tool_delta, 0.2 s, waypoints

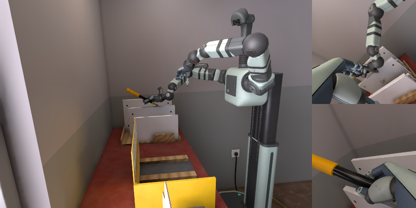R -105 289 1370, -91 28 -31, -32 2 95, 0, tips 13 39 102, 18 44 104, 4 41 102, -9 38 100. L 162 120 1101, -11 96 27, 32 29 -90, 81, tips 13 10 103, 18 -89 104, 3 -90 105, -11 -90 102. Base. Camera 576, -1 22 97, 100 4 0

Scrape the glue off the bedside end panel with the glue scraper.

R495499491498501498500t507519490i498477486m500497498r500500500 L500500500 B500500500
